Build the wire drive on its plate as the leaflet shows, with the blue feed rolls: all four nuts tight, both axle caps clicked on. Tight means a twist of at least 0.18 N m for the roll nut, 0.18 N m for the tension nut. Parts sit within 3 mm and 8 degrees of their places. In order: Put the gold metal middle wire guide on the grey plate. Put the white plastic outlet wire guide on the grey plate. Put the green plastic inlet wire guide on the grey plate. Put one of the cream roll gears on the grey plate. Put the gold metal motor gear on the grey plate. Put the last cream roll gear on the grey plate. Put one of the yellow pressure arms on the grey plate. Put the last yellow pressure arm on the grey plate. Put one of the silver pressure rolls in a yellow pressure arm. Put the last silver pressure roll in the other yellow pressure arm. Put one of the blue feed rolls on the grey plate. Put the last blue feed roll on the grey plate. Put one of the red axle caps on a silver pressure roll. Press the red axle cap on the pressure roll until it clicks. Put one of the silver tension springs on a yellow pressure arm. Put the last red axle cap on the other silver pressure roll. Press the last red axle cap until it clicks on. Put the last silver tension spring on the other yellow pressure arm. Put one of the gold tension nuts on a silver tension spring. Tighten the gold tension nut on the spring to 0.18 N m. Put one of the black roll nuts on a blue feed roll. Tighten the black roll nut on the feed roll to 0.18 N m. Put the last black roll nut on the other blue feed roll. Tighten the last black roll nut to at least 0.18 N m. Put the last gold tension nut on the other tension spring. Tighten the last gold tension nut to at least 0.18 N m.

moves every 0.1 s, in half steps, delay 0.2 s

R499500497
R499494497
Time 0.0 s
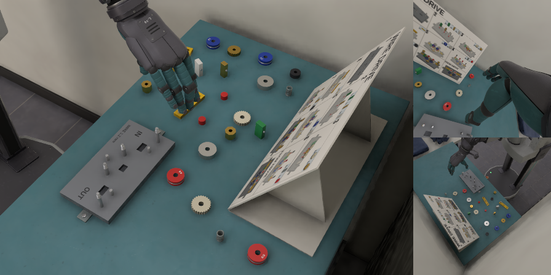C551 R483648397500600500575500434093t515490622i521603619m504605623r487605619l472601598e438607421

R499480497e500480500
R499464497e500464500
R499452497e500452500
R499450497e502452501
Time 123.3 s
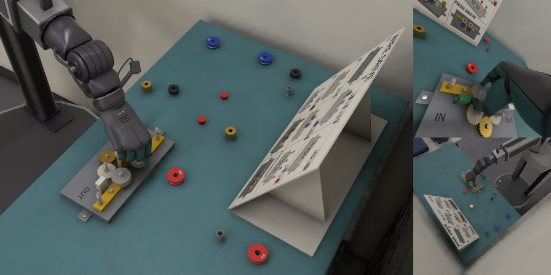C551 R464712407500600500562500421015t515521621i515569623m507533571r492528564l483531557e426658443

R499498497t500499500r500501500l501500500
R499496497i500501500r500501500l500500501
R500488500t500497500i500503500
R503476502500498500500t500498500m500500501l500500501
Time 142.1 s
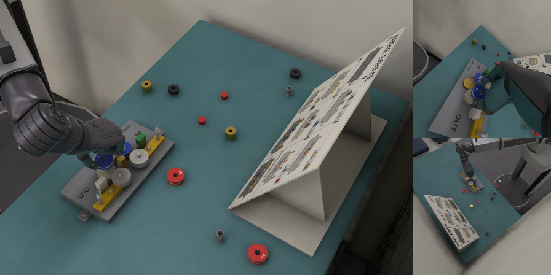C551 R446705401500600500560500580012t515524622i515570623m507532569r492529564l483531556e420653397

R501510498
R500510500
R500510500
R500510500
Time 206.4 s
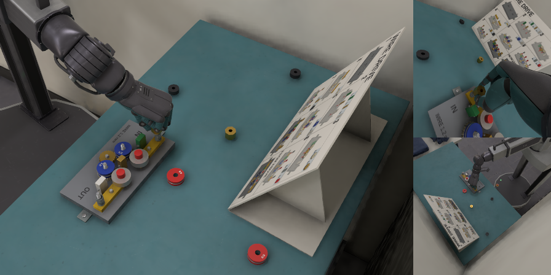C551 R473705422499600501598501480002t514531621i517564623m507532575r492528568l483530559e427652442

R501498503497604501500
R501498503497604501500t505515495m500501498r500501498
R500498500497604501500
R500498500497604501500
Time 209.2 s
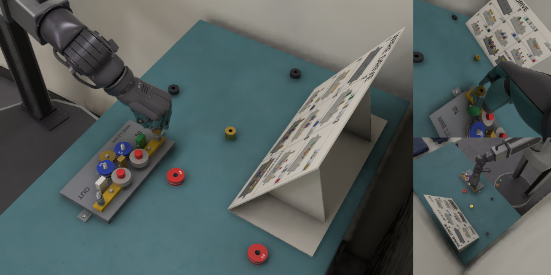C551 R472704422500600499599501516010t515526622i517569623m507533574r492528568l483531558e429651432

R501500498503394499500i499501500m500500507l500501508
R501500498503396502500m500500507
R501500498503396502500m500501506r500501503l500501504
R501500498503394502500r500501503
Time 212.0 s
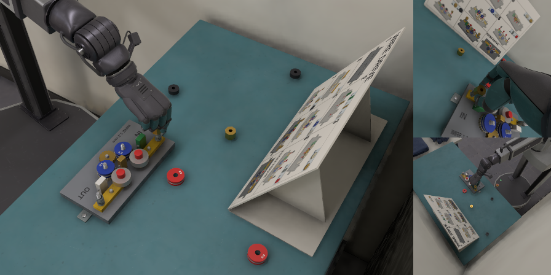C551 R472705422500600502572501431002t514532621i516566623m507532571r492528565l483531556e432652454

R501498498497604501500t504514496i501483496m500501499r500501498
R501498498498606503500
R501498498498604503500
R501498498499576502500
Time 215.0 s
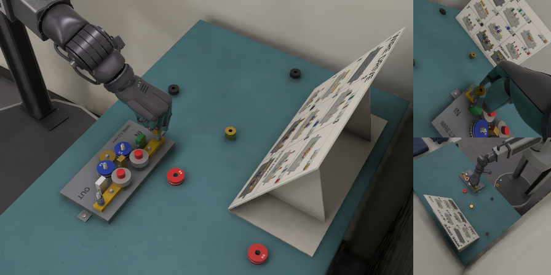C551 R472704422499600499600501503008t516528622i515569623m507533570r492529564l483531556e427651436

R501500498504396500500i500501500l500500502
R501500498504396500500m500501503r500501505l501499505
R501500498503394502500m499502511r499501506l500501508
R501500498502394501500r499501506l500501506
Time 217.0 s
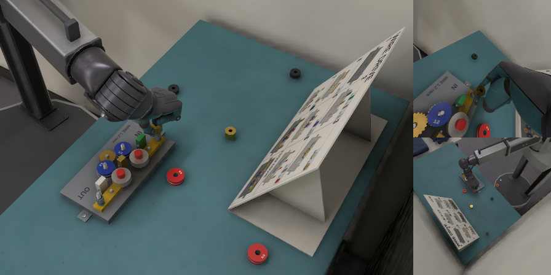C551 R473705422499600500571500571004t514530622i516564623m506533580r492530573l483530563e439652417

R498498499498604499500t504518494i503483496m500499496r500499496
R498498499498604499500m500499496r500499496l500500498
R497498501498604499500m501499496r500499496l500500498
R497498501498604499500m501500496r500500496
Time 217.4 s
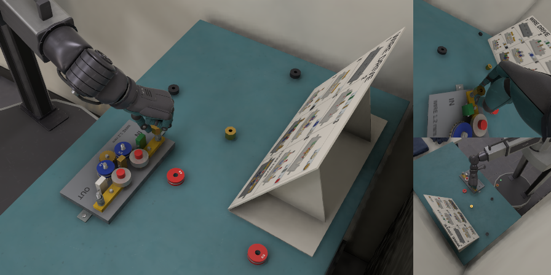C551 R473705422499600501599501512002t514531622i516564623m506532576r492529569l484530559e428652435

R499498502498604499500
R499498502497604501500
R499498502497604501500m500501498r500500497l500501500
R499498502497604501500
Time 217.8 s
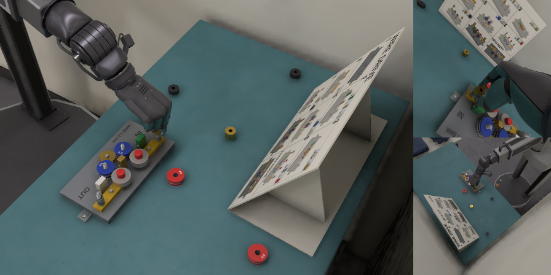C551 R473705422500600501575501433002t514531622i517564623m507532571r492528566l483530557e430652452

R500498500499604502500
R500498500499606502500
R500498500498606503500
R500498500498598503500t505517494r500501498
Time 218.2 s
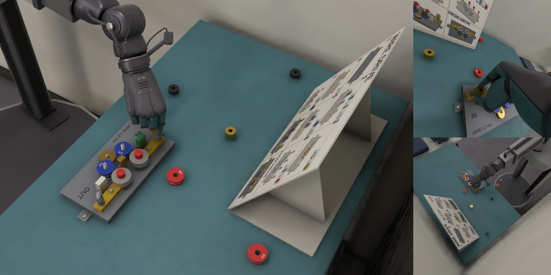C551 R472705422501600501509501400002t514531622i517564623m507533570r492528564l483531556e444652461

R502498501498562503500
R500498500499524502500
hold
hold
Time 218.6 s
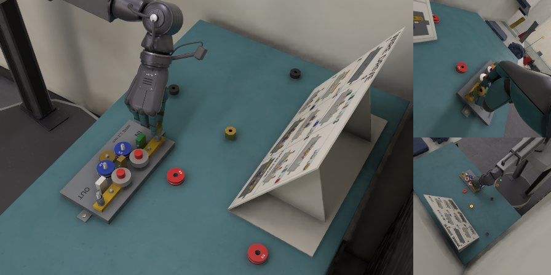C551 R472704422500600499463500407003t515531622i517564623m507533570r492529564l483531556e457652461

Rt503513495i501487497r500500499
R501496498502496501500t501505499i500496499r500500499
R501496498502480501500t500499500i500501500r499500500l500500499
R500496500500458500500r499500500l500500499
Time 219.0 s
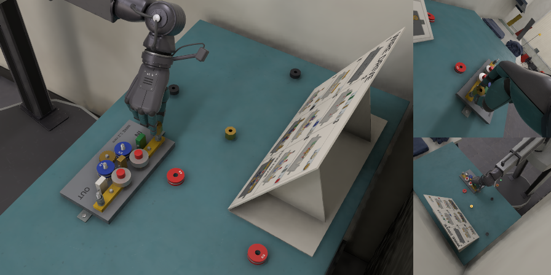C551 R472704422500600499463500407003t515530622i516564623m507533570r492529564l483531556e457652460

R498498499500430500500t500499500r500500499l500500501
R498500499500408500500t500499500i500499500r501500500l500500501
R498500499501396498500t500497500i500501500m500500501r500500501
R498500499499394497500t500495499i500503500m500500503r500500503l501499504
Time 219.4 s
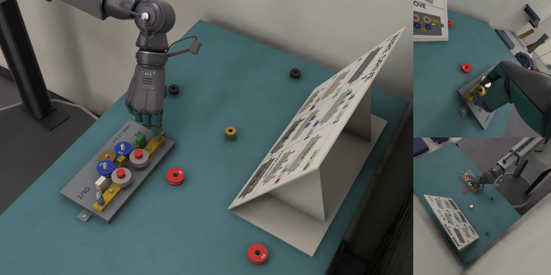C551 R473704422499600500509500400006t516529622i516567623m507533570r492529564l482531556e445651461

R499498497499396497500t499496500i499503500m499501510r499501506l501499507
R497498496501398498500t499498500m499501506l500500506
R498498495501396498500i499500500m499502510r500500506l499501509
R498500495502396497500m500502507r499501507
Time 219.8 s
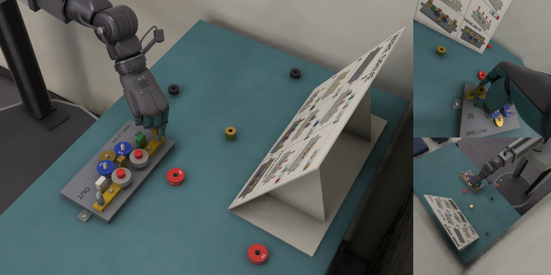C551 R472704422499600500569501427012t515525622i516570623m507533576r492529569l483530560e430651453

R500500496502396497500m500502507r499502507l500501505
R502500497502396497500m500501503r500501503
R502498497503394499500m500501503r500501502l501501502
R501500498503394499500l500501502
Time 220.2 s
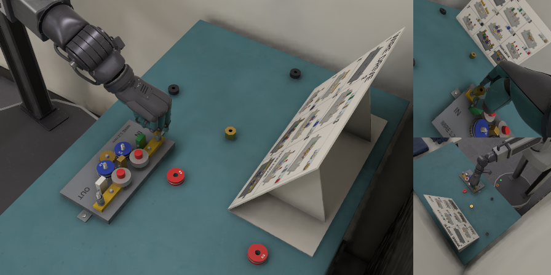C551 R472704422499600499600501493013t515524622i515570623m507535584r491531577l482531568e427652436

R501500498503394499500l500501502
R501500498504394500500l500500502
R499500497503396502500
R501500498502396501500l500500501
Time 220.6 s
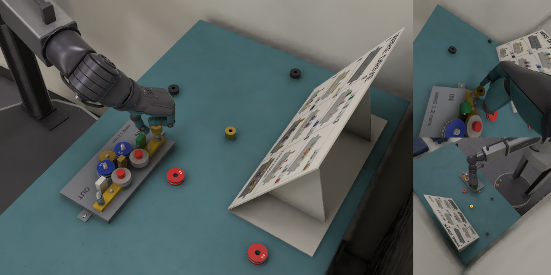C551 R472704422501600499570500571013t515525622i515570623m507536587r491531578l482532570e438652418

R501500498502394501500
R501500498503400504500t500502500i500495500
R501502498503436504500t500505500i501492499
R501502498
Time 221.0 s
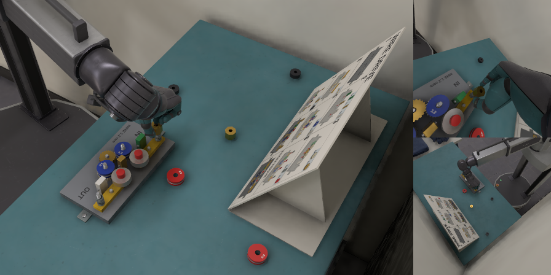C551 R472704422501600500504500600013t515525622i515569623m507536587r491531578l482532570e456652411

Rt500505500i500499500
Rt500502499i500499500
Rt501509497i501492498m500499498r500499497l501500498
R500500500500504500500t502515495i503484497m500498496r500499496l502499496
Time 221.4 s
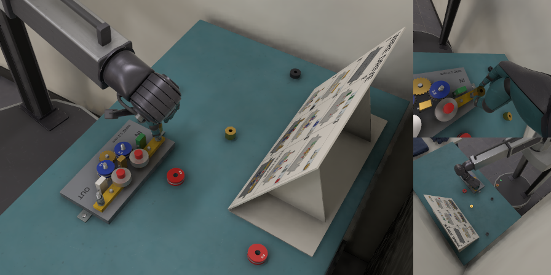C551 R472704422500600500493500600008t515528622i515567623m507536587r491531578l482532570e460653411

R500500500500520500500t501509497i501490498m500498496r500499496
R499500497500542500500t501506498i501494499m500498496r500499496l502499496
R499500497500570500500t501507498i500494499m500498496r500499496l501499496
R499500497500592500500t501508498i501493499m500498496r500499496l501499496
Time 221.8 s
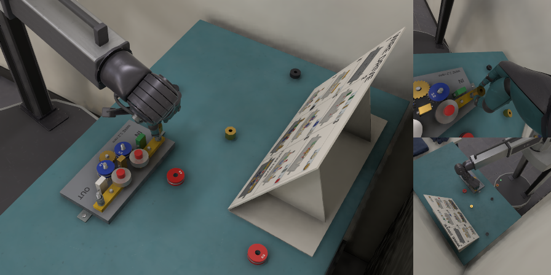C551 R472705422500600500514500599005t515529622i516565623m507534582r492530574l483531565e456653411

R498500499500604500500t501510497i501491498m500499496r500499496l501499496
R499500497499606497500t501512497i501489498m500499496r500499496l501500497
R499500497499606497500t502513496i501487497m500499496r500499496
R498500499498604499500t503515495i502485496m500499496r500499496l500500498
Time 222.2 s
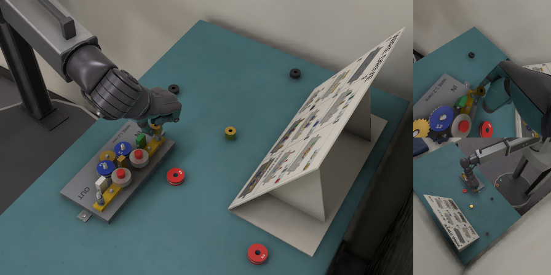C551 R473705422500600500577500564004t515529622i516565623m507532577r492529570l484530560e439653418

R498500499498604499500t502516495i502483496m500500496r500499496l500500498
R498498499498604499500r500500496
R498498499498604499500m500500497l500501499
R497500498498604499500m500500497r500500497l500501499
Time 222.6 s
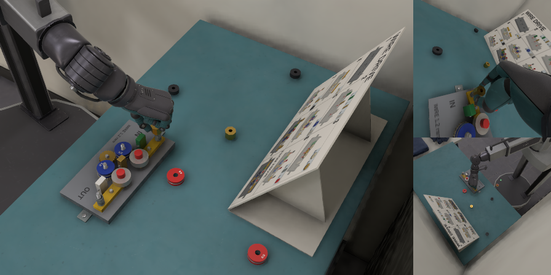C551 R473705422500600501600501493003t515530622i515565623m507532573r492528567l483530558e428652435

R498498499498604499500
R498498499497604501500
R497500501497604501500m500501499r500501498
R497500501497604501500
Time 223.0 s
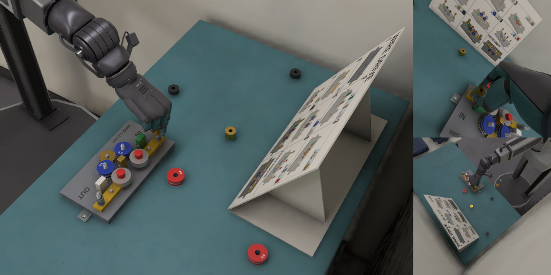C551 R473705422500600501568501427003t516530622i515565623m507532570r492528565l483531556e430652452

R498500499499606502500
R500498500499606502500
R500498500498606503500
R500500500498598503500
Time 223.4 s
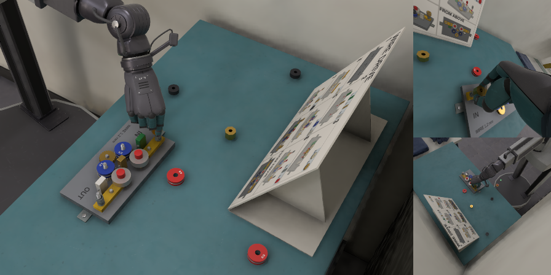C551 R472705422501600501508501400003t516530622i515565623m507533570r492529564l483531556e444652461

R500498500498562503500
hold
R498500499501504503500
hold
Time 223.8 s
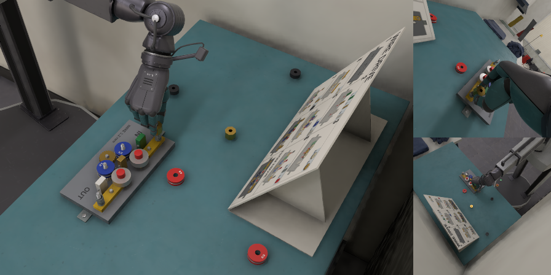C551 R473705422500600499463499407003t516530622i515564623m507533570r492529564l483531556e457652461

Rt500512496i502487497
R498498499t500504499i501496499
R498496499500498500500t500499500i500501500r500500501
R499496497500478500500r500500501
R499498497500454500500t500499500r500500499
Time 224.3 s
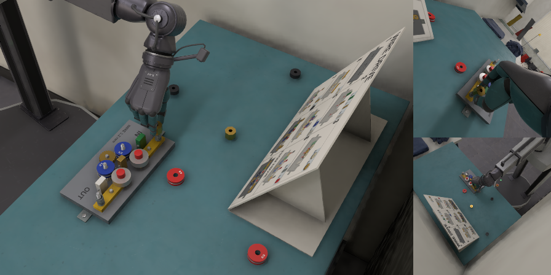C551 R472704422500600500463500407005t516529622i516566623m507533570r492529564l483531556e457652460

R498500499501426498500t500499500i500501500r500500499
R498500499501404498500t500497500i500503500
R498498499501392498500t500496500i500504501
R499498497499392497500t500497500i499503500
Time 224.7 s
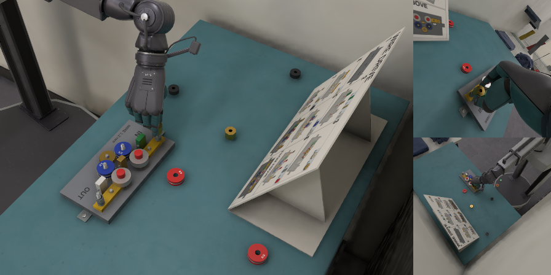C551 R472704422500600500502500400007t516528622i515567623m507533570r492529565l483531556e444652461

R499498497499394497500t500499500m500500501r500500501
R498498495499394497500m500502505r500500503l500500502
R498498495501396498500i500499500m500501510r499501509l500500508
R500498496502396497500t499500500m500500510l500499509
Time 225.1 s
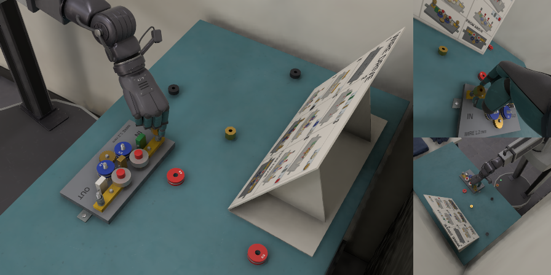C551 R472704422499600500572501430012t516525622i515571623m507533570r492529565l483531557e429651452

R502500497502394497500m499502509l499501509
R502500497502392497500m499503505r500501503
R502500497503390499500m499503505r500501503l500502504
R502498497503390499500m500501503r500501503
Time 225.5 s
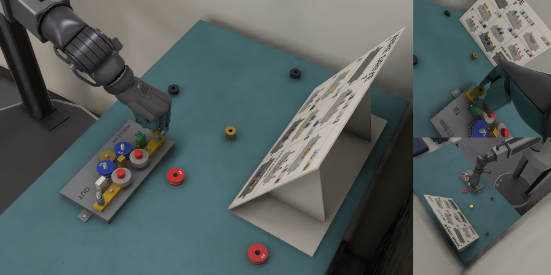C551 R472704422499600499600501499012t515525622i515570623m506534582r491530574l482531566e428652434

R500500496503390499500l500501502
R499500497504390500500m500500502l500501502
R501500498503388502500l500500502
R501500498502392501500t500501500i500496500
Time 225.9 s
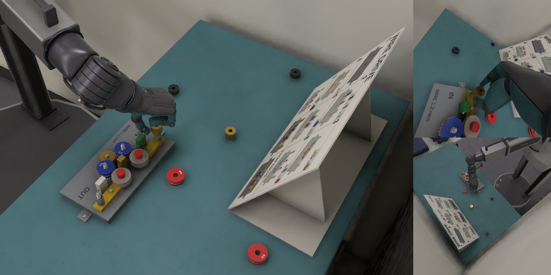C551 R472704422501600499571500570013t515525622i515570623m506536585r492531578l482532569e440652417

R501502498502426501500t500504500i501493499
R501502498503468504500t500505500i501493499
R501502498501492503500t500505500i500498500
Rt500504500i500503500
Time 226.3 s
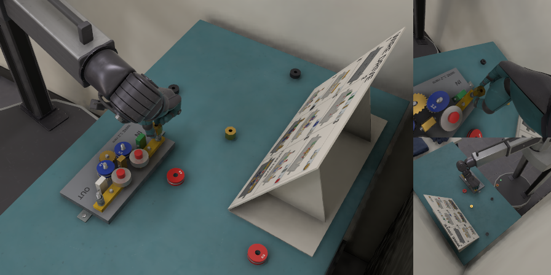C551 R472705422500600500516500599008t515528622i515566623m506536587r492531578l482532570e454653411

Rt501508497i501493499m500500499r500500499
Rt502520492i503478494m500498496r500499496l501500497
Rt504532484i506466487l501499496
Ri506467487m500498496r500499496l502499496
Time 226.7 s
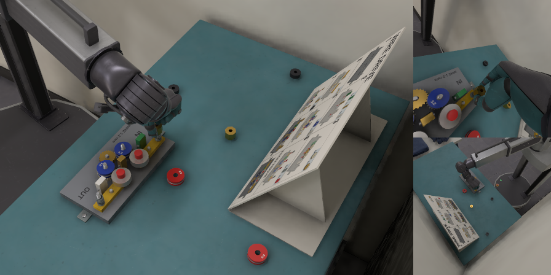C551 R472705422500600500515500599004t515531621i515565623m506536586r492531578l482532570e454653411

R498498499500502500500t504533484i506466487m501498496r500499496l502499496
R498498499500518500500i506467487m501498496r500499496l501500496
R498498499500540500500t504533483m501499496r500499496l501499496
R498500499500566500500m500499496r500499496l501499496
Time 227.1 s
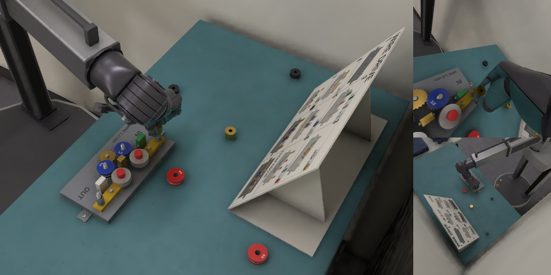C551 R472705422500600500520500598002t515532621i516564623m507533580r492530573l484531564e453653411

R501500498500590500500t506533483m500499496r500499496l501500496
R501498498500604500500i506466486m500499496r500499496
R498498499501608498500m500499496r500499496
R498498499499606497500m500500496r500500496l500500498
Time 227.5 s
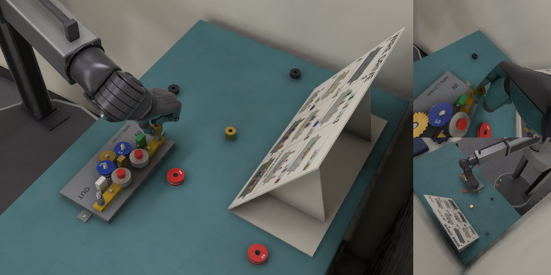C551 R472705422499600500572501570001t515532621i516564623m507532576r492528569l484530559e439653418

R499498497498606499500
R499498497497606501500
R498498499497606501500m500500497r500500497
R498498499498604499500
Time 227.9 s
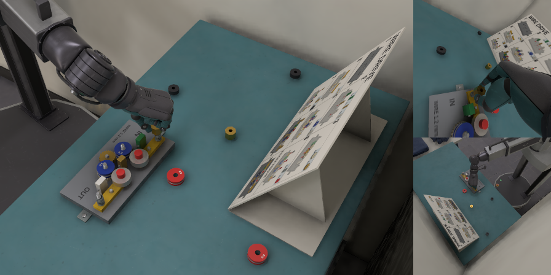C551 R472705422499600501600500509001t515532621i516564623m507532572r492528566l484531557e427652435

R498498499498602499500
R498498499497600501500
R499498497496602503500
R499498497496596503500
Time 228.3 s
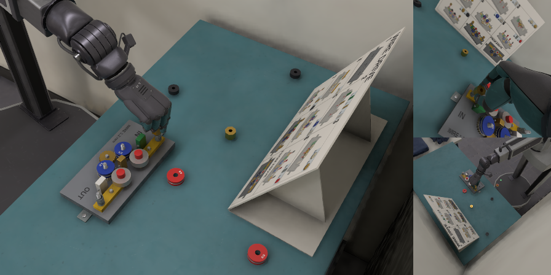C551 R472705422501600502573501431001t515532621i516565623m507532570r492528565l484531556e430652453

R499498497496584503500
R499498497499572502500
R497498496499562502500
R497498498499556502500t510532483r500501498
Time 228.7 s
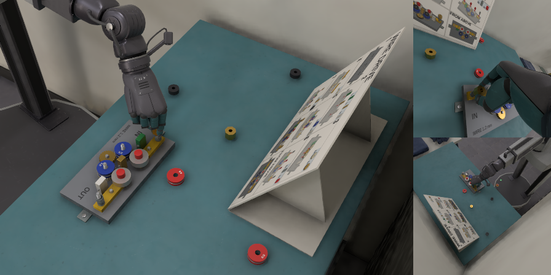C551 R473705422501600500519500402001t511532621i516564623m507532570r492528565l484531556e442652461

R497498498501554503500
R497498498501554503500t513533483
R497498498501554503500
R496498500502544501500
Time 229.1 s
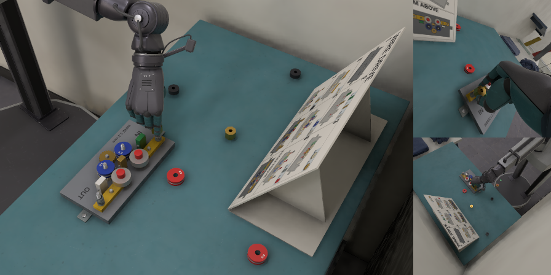C551 R473705422500600499480499402001t509532621i517564623m507532570r492529564l483531556e452652461

R496498500502532501500t515534483i505468487
R496498500502522501500
R498498499500492500500
Rt517534482
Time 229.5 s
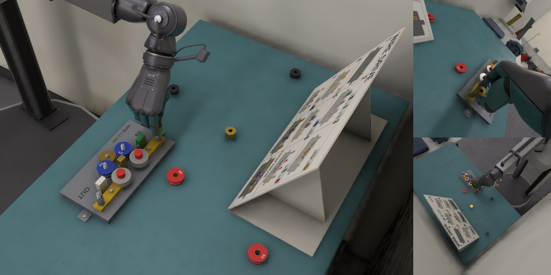C551 R473705422500600499457499410001t509531621i517563622m507532570r492529564l483531556e459652460

hold
hold
Rt517535482i506469488
Rt511522491i502481494
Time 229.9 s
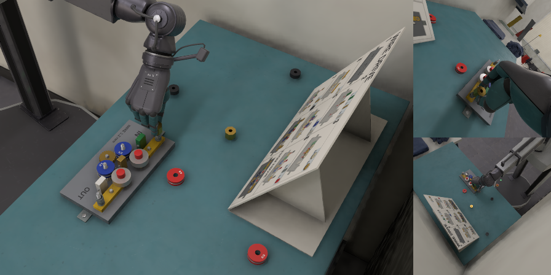C551 R473705422501600499464499407002t510531621i516564622m507532570r492529564l483531556e457653461

R498498499503502502500t502504499i500497499r500500499
Rt500499500i501500500r500499500
R498496499i501500500r499500500
R500494500t501500500i501500500r500500499
R503486499t501499500r500501500
R510476503501496498500t501496499i500503500
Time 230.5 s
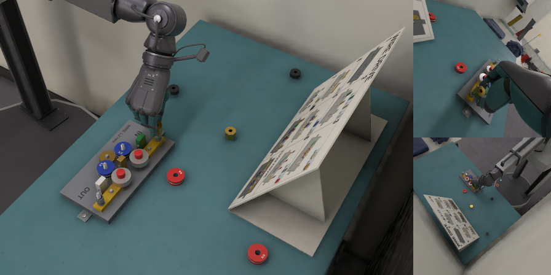C551 R473704422500600500463500407005t509529622i516566623m507532570r492528565l483530556e457652460

R522466514501486498500t503490499i499509500m500501507r500500503l500500502
R543468529500476500500t504491500i499512500m500501506r499500503l499500508
R570482546500462500500t504494501i499507500m499502511r499501509l499500507
R590494560500450500500t502499501i499502500m499503509l499502510
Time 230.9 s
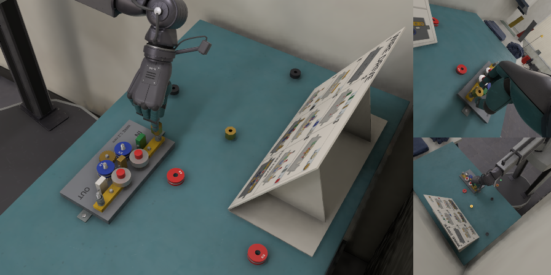C551 R478698425500600500472500404017t512522621i516574623m507533574r492529567l483530559e459647463

R601500570500442500500i499498500m499503509
R606500573503440499500t501501500i500497500m500502506r500501503l500501505
R608500574503438499500i500498500r500501503l500501504
R607500571501438498500m500501502l500501502
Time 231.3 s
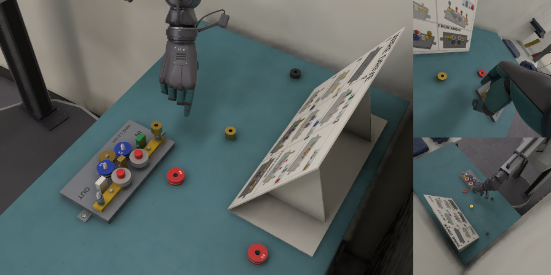C551 R495697437499600500505500400020t514520622i515576623m506535584r492530575l482532567e468646474

R606500573501438498500l500501502
R608500574502440497500
R608500574502440497500
R607500571502438497500
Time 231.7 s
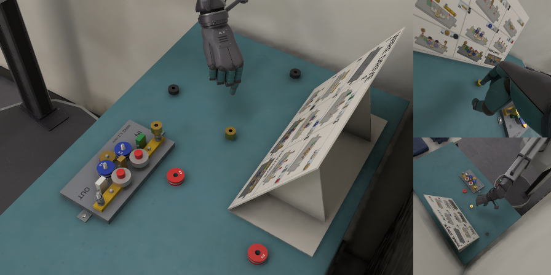C551 R520697455498600500552501415020t515521622i515575623m506536586r492531578l482532570e480646483

R607500571502438497500
R602506568501442498500
R593520563501448498500
R580536554504454497500
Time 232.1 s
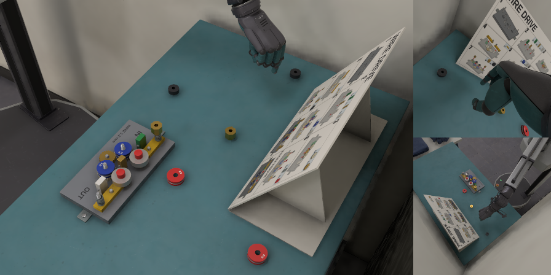C551 R540697469499600499580501441020t515521622i515575623m506536586r492531578l482532570e494647488

R558552539504466497500
R539554524501478498500
R518540513501488498500
R507520504
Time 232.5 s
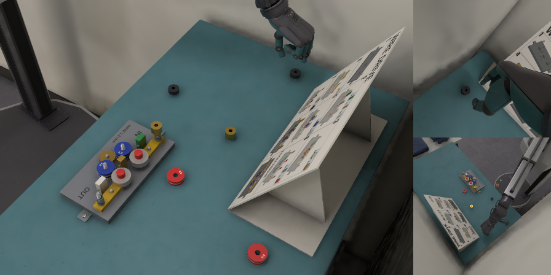C551 R556707480498600499595501468020t515521622i515575623m506536586r492531578l482532570e505655489

hold
hold
R499500497
hold
